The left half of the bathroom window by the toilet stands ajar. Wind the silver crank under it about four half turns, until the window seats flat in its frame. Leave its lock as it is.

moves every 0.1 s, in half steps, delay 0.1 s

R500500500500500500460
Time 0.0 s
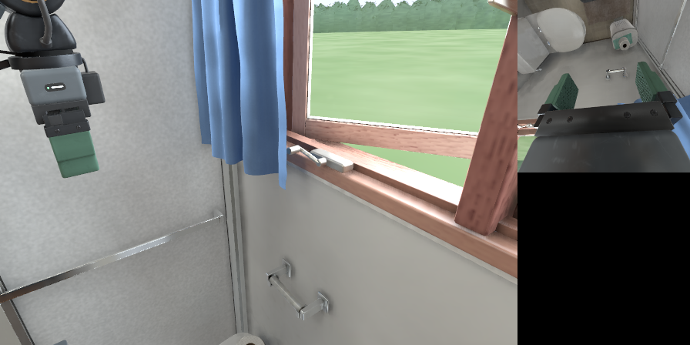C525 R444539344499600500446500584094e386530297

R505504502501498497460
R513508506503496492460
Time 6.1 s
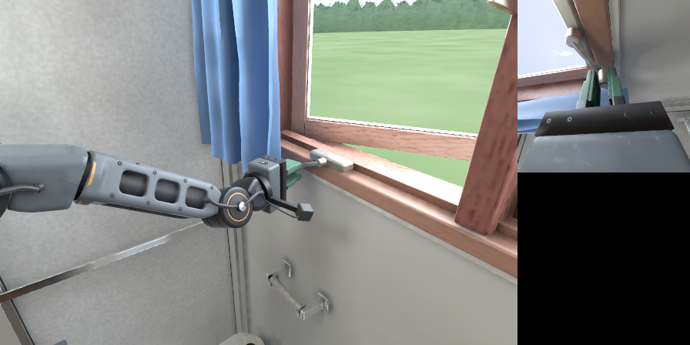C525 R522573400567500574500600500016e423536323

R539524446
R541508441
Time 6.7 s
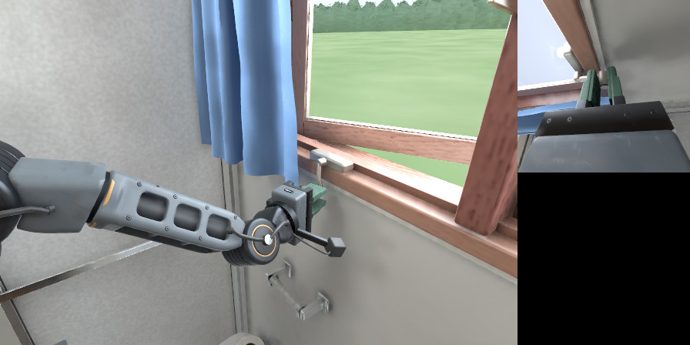C525 R533578383567501574500600499016e429537319

R515420483
R504420499
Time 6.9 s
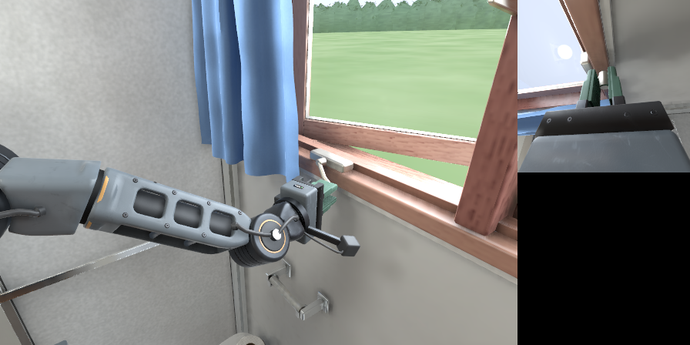C525 R536572379567500574500600500016e428537317

R491422514
R481428529
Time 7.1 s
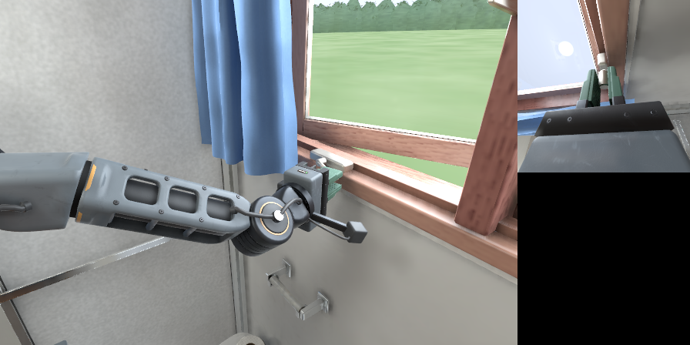C525 R536566378567501574500600500016e426536316

R473440541502500499507
R466452550
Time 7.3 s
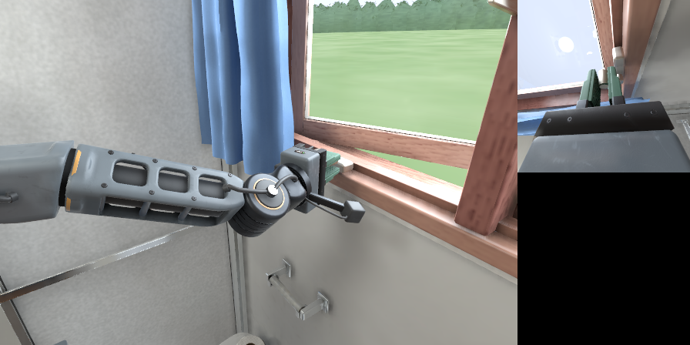C525 R535557380567501574500600499016e423534316

R464474555
R461490559
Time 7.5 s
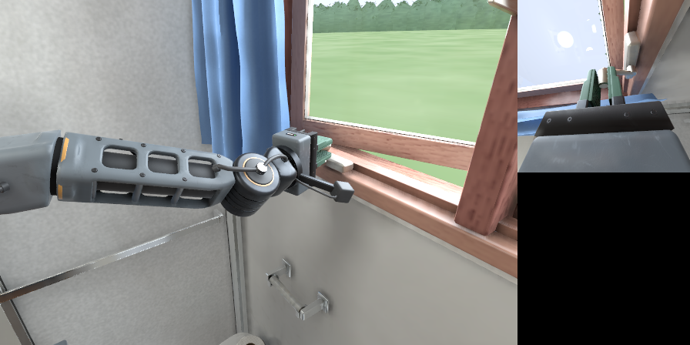C525 R532552386567501574500600499016e421534317

R459510559
R462530556
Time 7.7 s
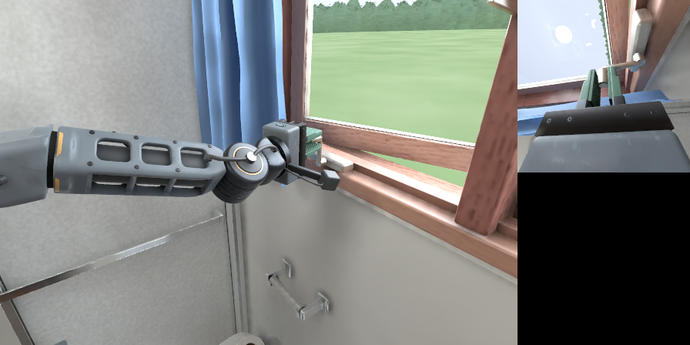C525 R528551392568500574500600500015e419533318

R468548545500498500500
R476564533
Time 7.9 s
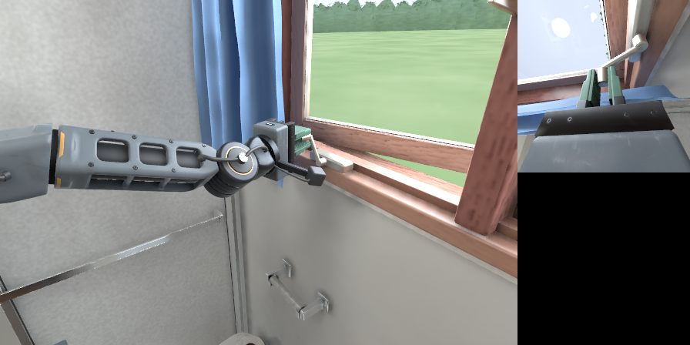C525 R524553398567499574500600501016e418533319

R489576515
R498580501
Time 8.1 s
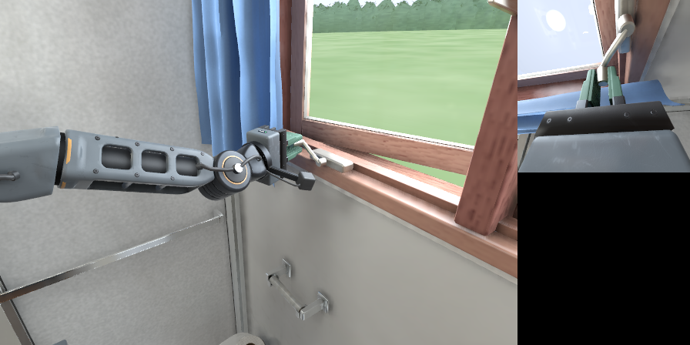C525 R521559402567500574500600500016e419534321

R510574483
R521566470
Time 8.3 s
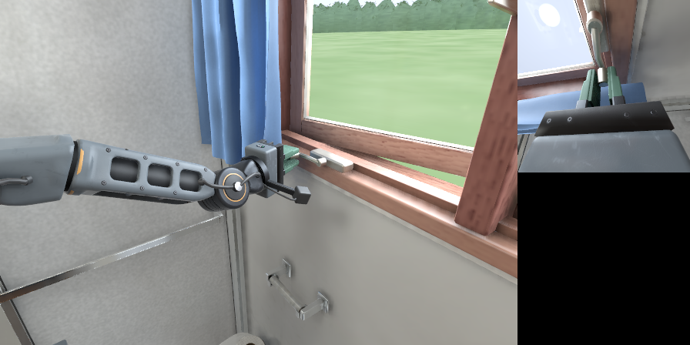C525 R520567403567500574500600500016e421535322

R528554457
R534544450
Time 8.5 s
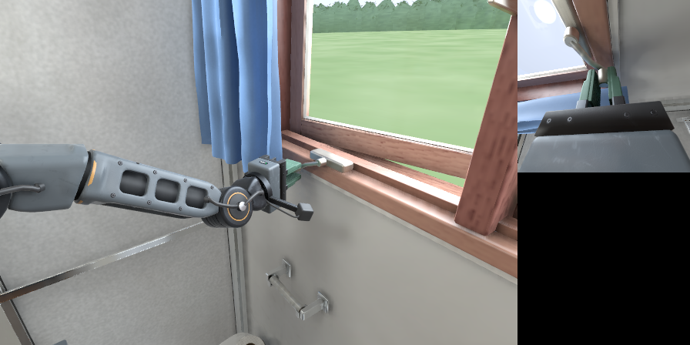C525 R521572401567500574500600500016e423536323

R538524444
R541506441
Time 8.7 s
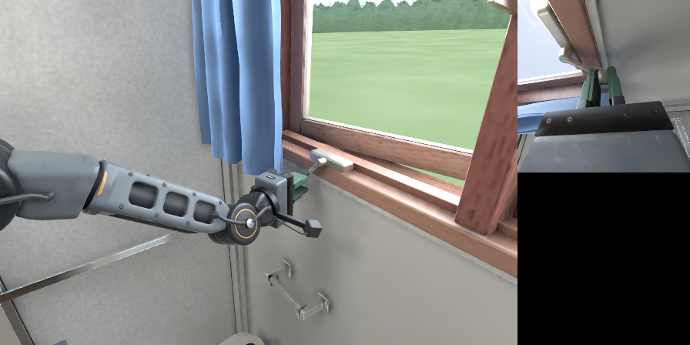C525 R525578395567500574500600500016e426537322

R543486440
R538466444
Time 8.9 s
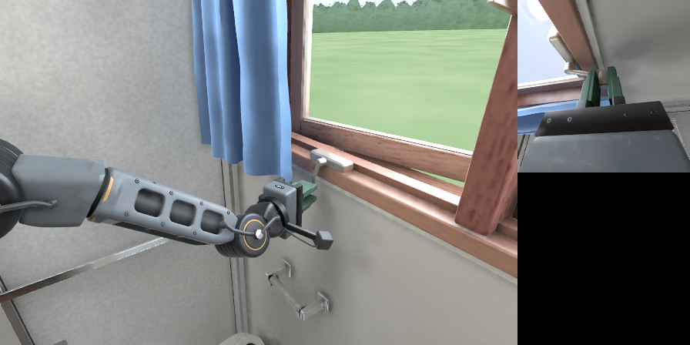C525 R529580389567501574499600500015e428537321

R532446455
R524430467
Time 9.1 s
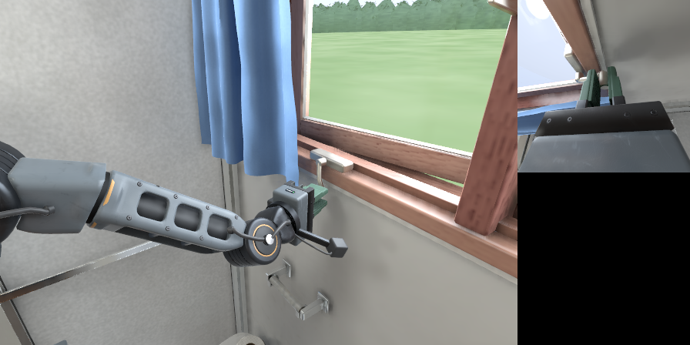C525 R533578383567501574499600499016e429537319

R511420485
R501418502
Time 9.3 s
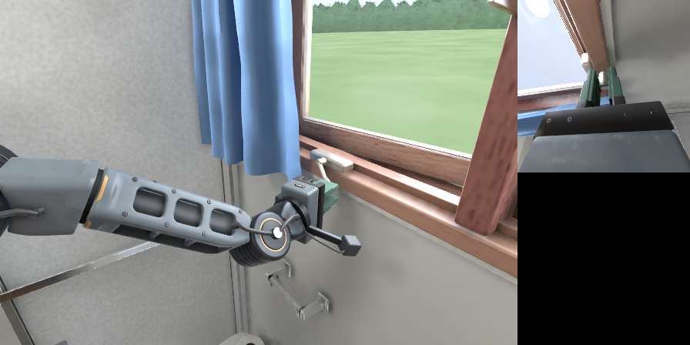C525 R535574379567501574499600499016e428536317

R488424520
R480432531
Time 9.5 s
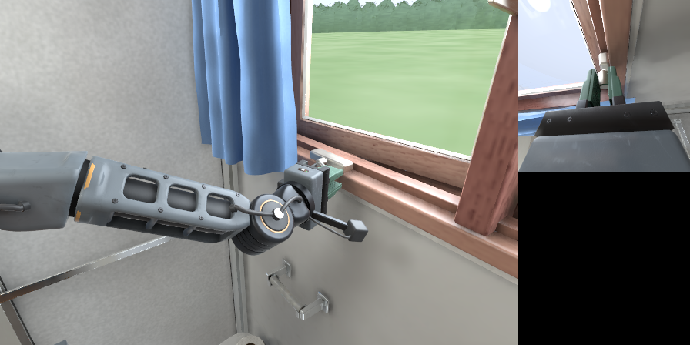C525 R536566378567501574499600500016e426535316

R474444543
R468456549
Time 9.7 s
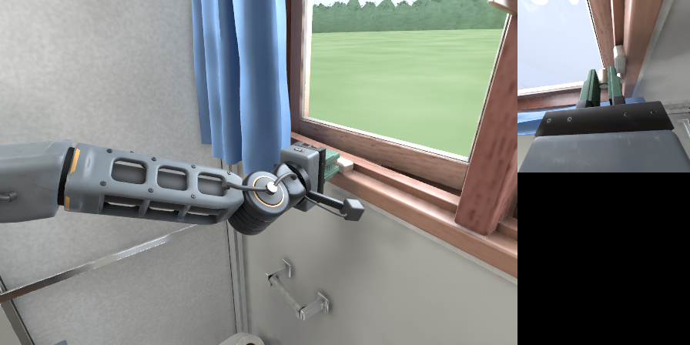C525 R535557381567501574499600500016e423534316

R464476555
R461492559
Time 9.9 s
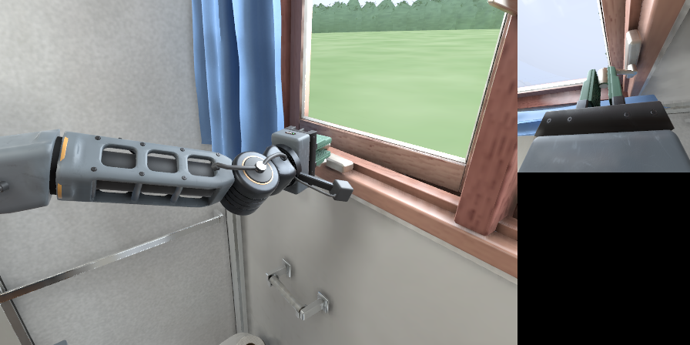C525 R532553385567500574499600500016e421534317

R462510556
R467524547
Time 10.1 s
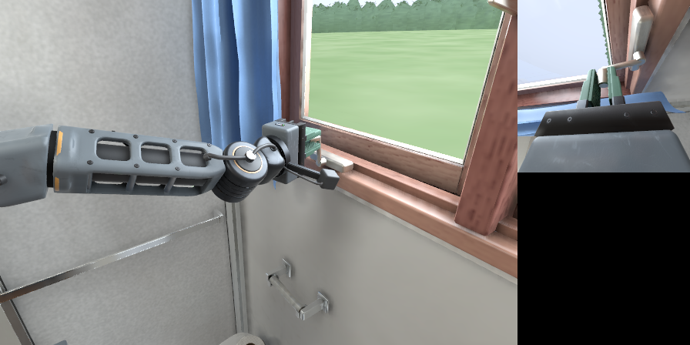C525 R528551392567500574500600500016e419533318

R473532536
R482536524
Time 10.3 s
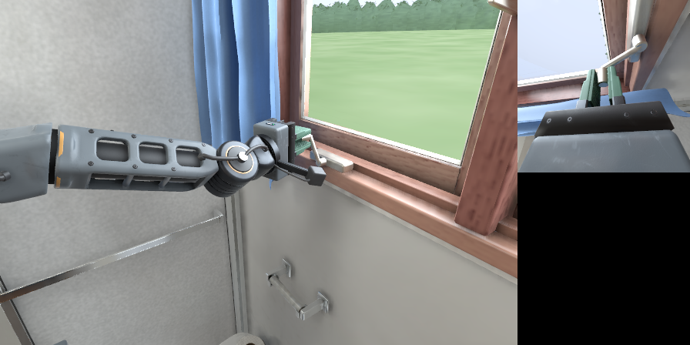C525 R524553398567500574500600500016e418533319

R489536515
R492534507
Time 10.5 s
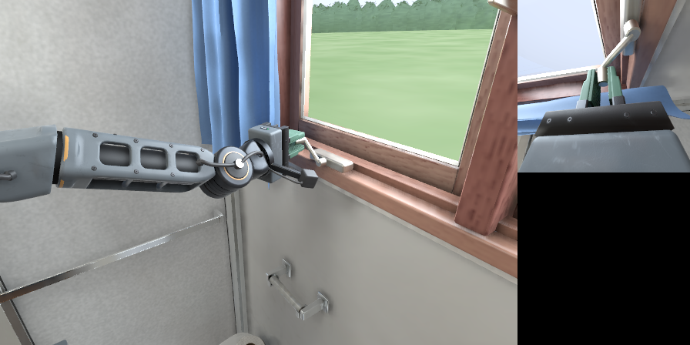C525 R522555400567500574500600500016e418533320

R497528503
R498524501
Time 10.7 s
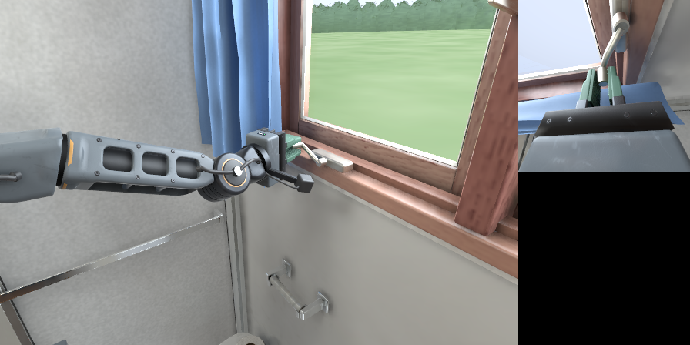C525 R521559402567500574500600500016e419534321

R499518498
R501514497
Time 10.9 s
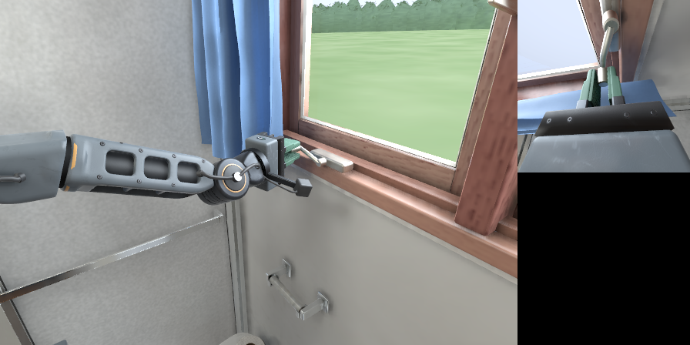C525 R521561403567500574500600500015e419534321

hold
hold
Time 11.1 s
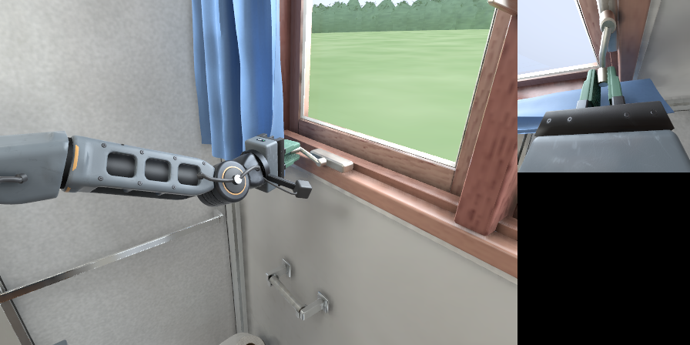C525 R521561403567500574500600500015e419534321

hold
R500512496498500501540
R499510496498500501540
R499510496499502503540
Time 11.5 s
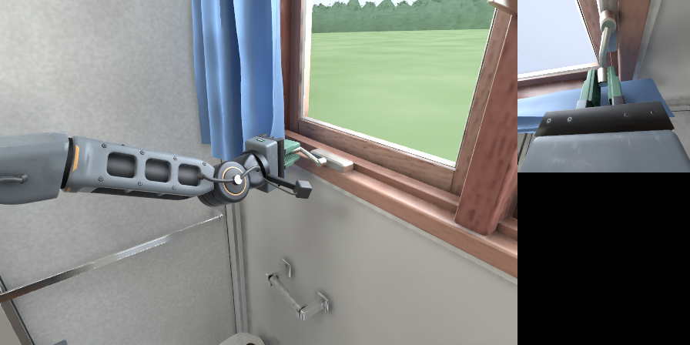C525 R521561403567499574501600500015e419534321

R498508494499502503540
R496498491500500500532
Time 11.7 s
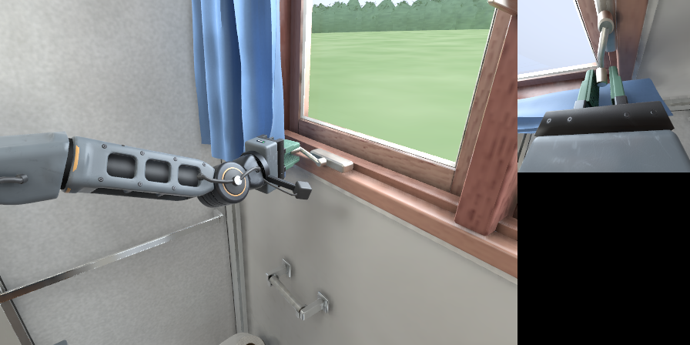C525 R520562403567500574500600500024e419534321

R495498483
R489498468
